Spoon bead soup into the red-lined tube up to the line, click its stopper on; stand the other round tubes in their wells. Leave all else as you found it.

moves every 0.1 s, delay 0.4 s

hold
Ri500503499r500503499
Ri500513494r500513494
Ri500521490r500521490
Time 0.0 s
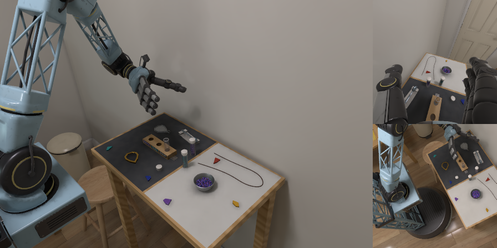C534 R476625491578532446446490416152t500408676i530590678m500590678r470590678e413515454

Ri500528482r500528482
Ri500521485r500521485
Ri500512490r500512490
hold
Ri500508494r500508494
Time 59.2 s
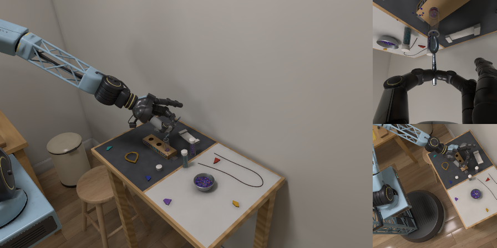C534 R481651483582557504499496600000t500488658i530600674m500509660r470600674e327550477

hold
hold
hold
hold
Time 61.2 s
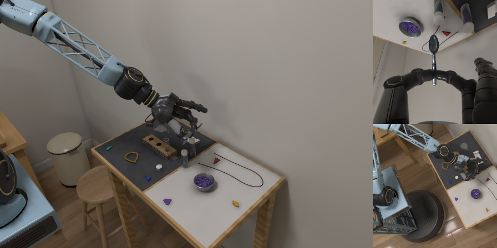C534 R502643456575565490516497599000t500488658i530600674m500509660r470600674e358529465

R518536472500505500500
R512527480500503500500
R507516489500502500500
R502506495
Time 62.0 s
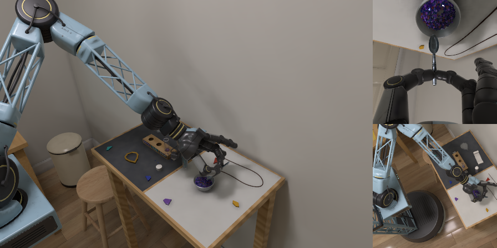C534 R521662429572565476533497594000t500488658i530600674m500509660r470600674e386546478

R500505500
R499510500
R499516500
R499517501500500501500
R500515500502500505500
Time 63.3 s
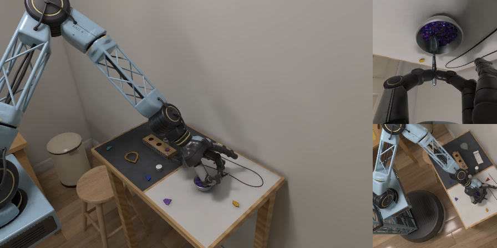C534 R521672429562575479534499594000t500488658i530600674m500509660r470600674e399540468

R499505500504500509500
R499504500504500510500
R498504501504500510500e524490454
R498505501504500510500e522494461
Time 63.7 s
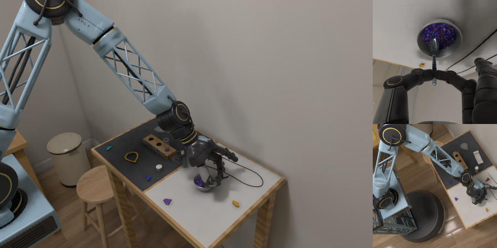C534 R521674429552583481534500594000t500488658i530600674m500509660r470600674e411528449

R497506501504500511500e522497463
R498505500504500512500e523499462
R499505499505500513500e524502463
R500505500506500515500e526505464
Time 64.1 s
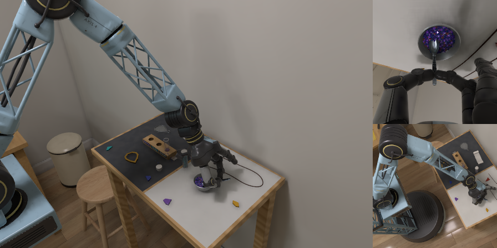C534 R520676429541590485534500594000t500488658i530600674m500509660r470600674e421523432

R502504499506500518500e528509466
R504503499507500520500e531514467
R505501499507500520500
R505499498507500520500
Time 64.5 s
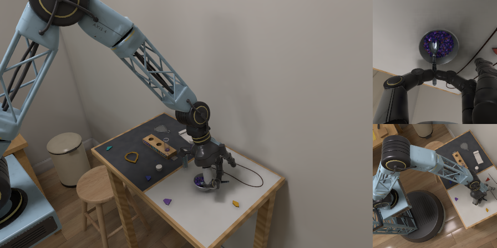C534 R519678430527596489534501594000t500488658i530600674m500509660r470600674e429522419

R504499498507500520500
R504498498507501520500
R503497499507501520500
R502496500506501519500
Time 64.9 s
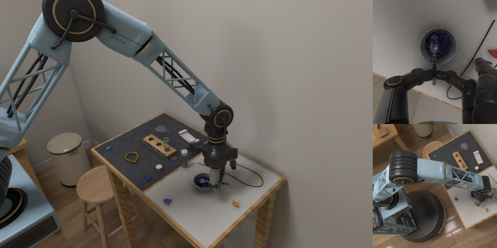C534 R520679430502600496533503594000t500488658i530600674m500509660r470600674e441527407

R501497499505500516500
R501498499504500512500
R500499500503500508500
R500500500501500505500
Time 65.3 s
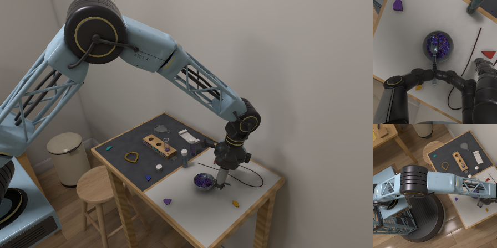C534 R521677429475597504532504595000t500488658i530600674m500509660r470600674e452535399

hold
hold
hold
hold
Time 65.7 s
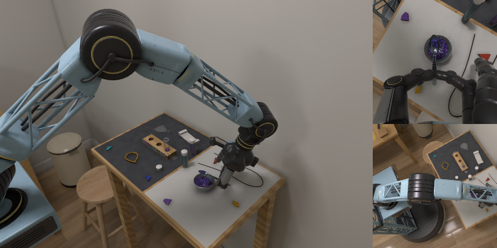C534 R521676429461592508531505595000t500488658i530600674m500509660r470600674e459543395

hold
hold
hold
R498496503500500499500
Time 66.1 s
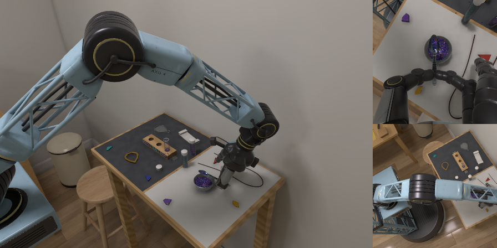C534 R521676429460591508531505595000t500488658i530600674m500509660r470600674e460544395

R496492507500499498500
R493485514500497495500
R490480521499496493500
R485475531499494491500
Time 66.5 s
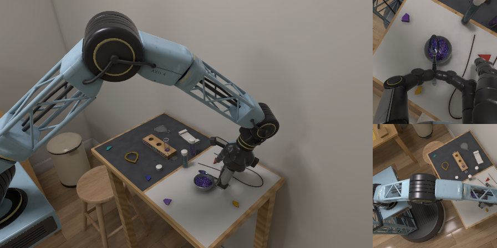C534 R521676429460591508531505595000t500488658i530600674m500509660r470600674e460544395

R481472539498492489500
R477475545498491486500
R475479547498490485500
R473485548498490485500
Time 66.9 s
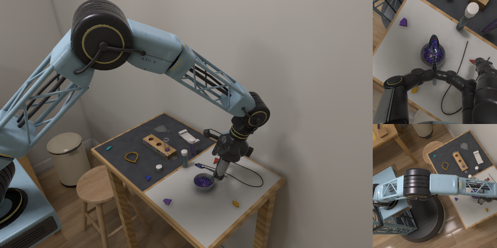C534 R518670435467594506528504596000t500488658i530600674m500509660r470600674e455538398

R473489549498490485500
R471496549498490485500
R472501548498490485500
R475505544499492485500
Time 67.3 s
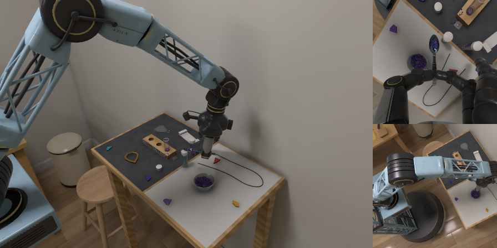C534 R508661453484599501516501599000t500488658i530600674m500509660r470600674e440526405

R479505539499494484500
R484502529500496485500
R490499521500498487500
R496498512500500490500
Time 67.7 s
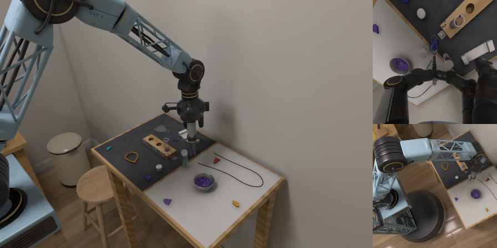C534 R497660472505600498503502600000t500488658i530600674m500509660r470600674e426519415

R497499507500500494500
R498500503500500497500
hold
hold
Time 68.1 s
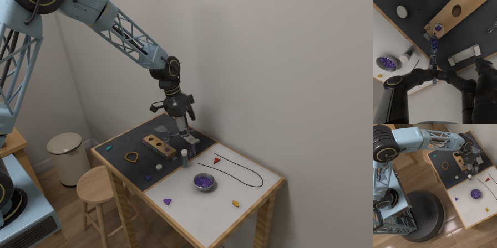C534 R492660483524597499499501600000t500488658i530600674m500509660r470600674e415516424

hold
hold
hold
hold
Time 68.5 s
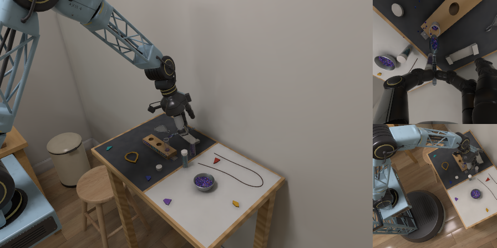C534 R491660484528596499499501600000t500488658i530600674m500509660r470600674e411515426

R499499500500500498500
R498498500500500496500
R495497500500500493500
R493497499501500490500
R492496499501500488500e473493510
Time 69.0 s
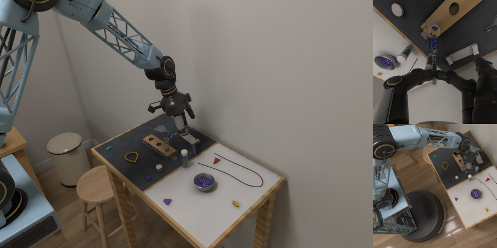C534 R491660484528596499499501600000t500488658i530600674m500509660r470600674e411515426

R491495500500500487500e473494510
R493494500500500487500e474496511
R493494500500500487500e474497512
R493494500500500487500e474498513
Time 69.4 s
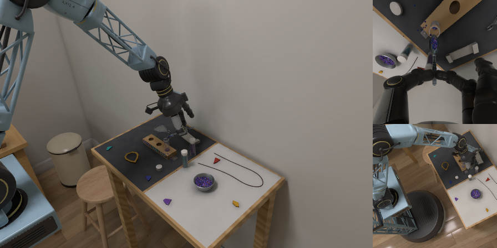C534 R490659484536593500499500600000t500488658i530600674m500509660r470600674e405514428

R493495500500500487500e475500513
R492495500500500486500e477501513
R492494499500500486500
R491494500500500485500
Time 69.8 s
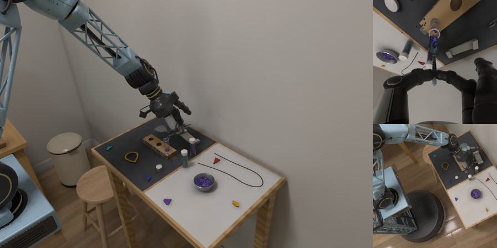C534 R487657484551586501499499600000t500488658i530600674m500509660r470600674e395511432

R490494499500500483500e483504514
R489494500501500482500
R491494500501500484500
R492496501501500487500
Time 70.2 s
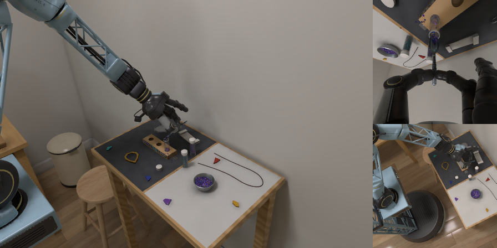C534 R485655484565576502499498600000t500488658i530600674m500509660r470600674e386511436

R494497501500500491500
R497499499500500495500
hold
hold
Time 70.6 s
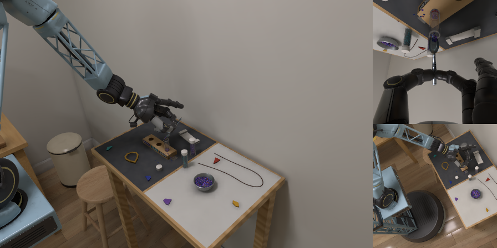C534 R481652483580560503498497600000t500488658i530600674m500509660r470600674e380513441

hold
hold
hold
hold
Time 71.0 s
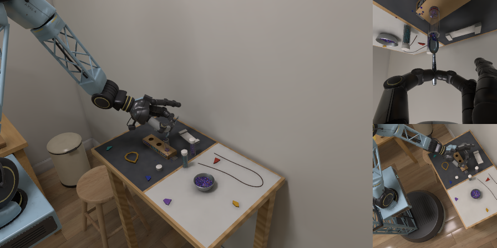C534 R480651483585553504498496600000t500488658i530600674m500509660r470600674e379514443

hold
R499499500500500498500
R498499500500500496500
R497499501500500494500
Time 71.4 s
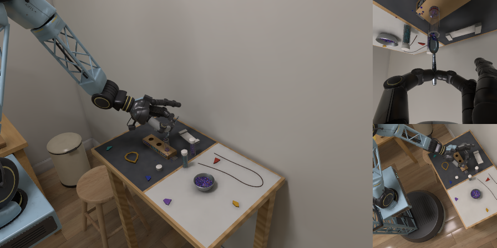C534 R480651483585553504498496600000t500488658i530600674m500509660r470600674e379514443

R497498500500500493500
R497498500500500493500
R497499500500500494500
R498499500
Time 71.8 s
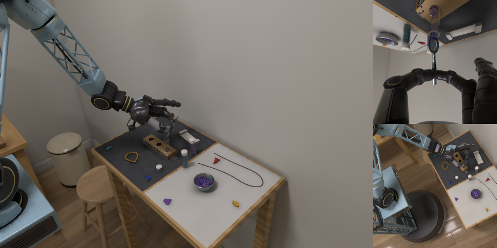C534 R479651483586551504498496600000t500488658i530600674m500509660r470600674e378515444

hold
hold
hold
hold
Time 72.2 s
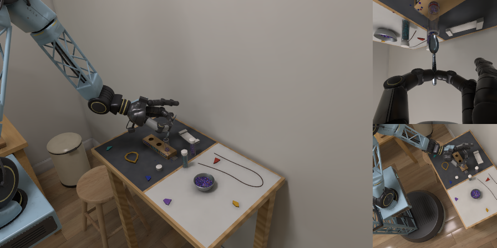C534 R478650484590543504497496600000t500488658i530600674m500509660r470600674e377517448

R500500500
hold
hold
hold
